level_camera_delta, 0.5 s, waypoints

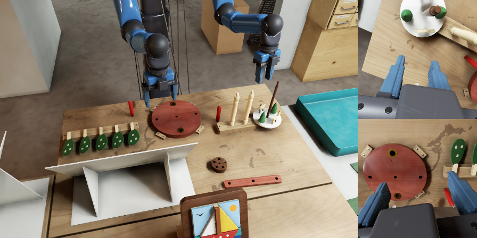R -69 671 776, 0 100 0, -92 0 -38, 94. L 347 683 922, 5 99 -10, -89 0 -45, 40. Base. Camera 1735, 0 71 71, 100 0 0

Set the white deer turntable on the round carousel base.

R501501499500500500500 L508501476511500506500 B500500500
